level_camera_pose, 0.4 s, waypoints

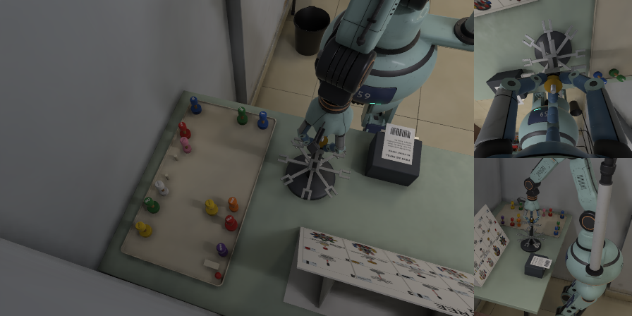R 150 685 386, 0 100 0, -53 0 85, 24, tips 0 -19 146, 18 10 146, -17 10 146. Base. Camera 1677, -6 89 45, 100 7 0
R538671346500600500447500585024t500500500i500500500m500500500 B500500500

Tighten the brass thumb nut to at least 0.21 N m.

R537671346501600500527500596009t500509496i490494495m510494495
